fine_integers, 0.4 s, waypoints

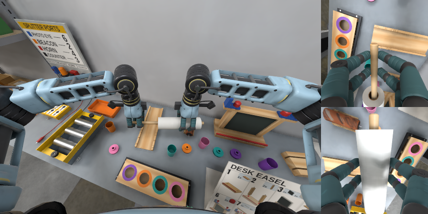R 398 -103 292, 0 2 -100, -100 0 0, 48, tips 18 -32 131, 19 32 131, -19 32 131, -19 -32 131. L 401 100 288, 0 -1 -100, 100 -1 0, 8, tips 19 12 130, 19 -13 130, -19 -12 131, -19 12 131. Base. Head 0 48. Camera 133 0 689, 67 0 -74, 0 -100 0
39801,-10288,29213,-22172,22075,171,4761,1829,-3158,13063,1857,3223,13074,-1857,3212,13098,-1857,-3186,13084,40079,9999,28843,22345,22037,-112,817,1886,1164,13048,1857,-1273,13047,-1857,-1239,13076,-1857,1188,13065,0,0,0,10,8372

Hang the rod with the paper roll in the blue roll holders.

39746,-7557,29305,-22148,22024,212,3292,1828,-1887,12815,1857,1194,12599,-1857,1303,12634,-1857,-1318,12633,40036,7273,28603,22305,22006,-149,0,1886,101,12631,1857,613,12153,-1857,749,12083,-1857,-639,12170,5,-7,3,39,8372
